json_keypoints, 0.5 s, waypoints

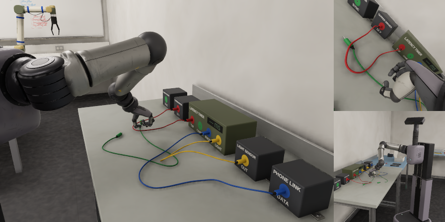R 532 -129 860, 9 8 -99, 67 -74 0, 8, tips 15 25 90, 15 54 91, 5 37 62, -8 34 55. Base. Camera -349 -632 1292, 86 39 -33, 41 -91 -1
{"arm": {"points": [521.2, -138.2, 979.0, 522.2, -118.7, 859.8, 541.0, -139.3, 859.8], "thumb": [14.6, 25.1, 90.2], "index": [14.8, 54.2, 91.2], "middle": [5.5, 37.0, 62.2], "ring": [-8.3, 33.6, 55.4]}, "base": [0.0, 0.0, 0.000]}

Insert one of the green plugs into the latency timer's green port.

{"arm": {"points": [537.0, -125.8, 940.9, 537.8, -105.2, 821.8, 557.0, -125.5, 821.7], "thumb": [15.1, 25.1, 90.7], "index": [14.9, 54.8, 91.6], "middle": [5.5, 37.0, 62.3], "ring": [-8.3, 33.9, 55.1]}, "base": [0.4, 0.2, 0.000]}
